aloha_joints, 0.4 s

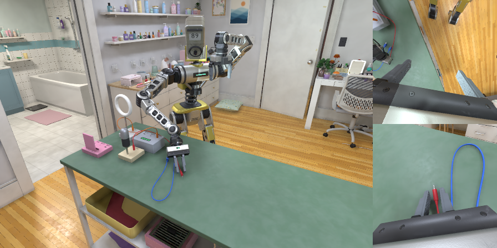R joints 69 52 -94 74 -143 35 66, 633 -389 825, 71 -15 -69, -20 -98 0, 24. L joints 132 3 -100 70 -48 98 -114, 403 -32 1198, 0 0 -100, 0 100 0, 110. Torso joints 402. Base. Camera 1459 -731 1485, -83 38 -42, 42 91 -2
[2.302, 0.060, -1.743, 1.227, -0.845, 1.713, -1.986, 1.00, 1.204, 0.909, -1.637, 1.283, -2.504, 0.614, 1.153, 0.21, 0.402, 0.000, 0.000, 0.000]

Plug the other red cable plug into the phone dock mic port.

[2.302, 0.060, -1.743, 1.226, -0.845, 1.713, -1.986, 1.00, 1.186, 0.886, -1.628, 1.269, -2.531, 0.617, 1.175, 0.21, 0.402, 0.000, 0.000, 0.000]
